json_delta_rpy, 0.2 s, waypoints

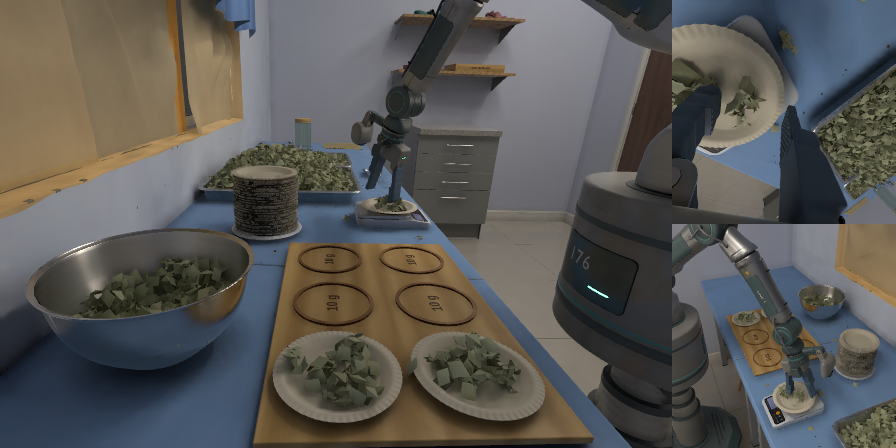R 453 -507 92, 23 -28 -93, 59 -72 37, 72. Base. Camera 617 531 342, -6 -94 -33, -100 5 3

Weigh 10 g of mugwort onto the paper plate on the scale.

{"arm": {"position": {"x": -5.2, "y": 14.1, "z": 5.0}, "rotation": {"roll": 0.1, "pitch": 0.1, "yaw": 0.5}}, "base": {"forward": 0.1, "left": -0.2, "turn_left": 0.0}}
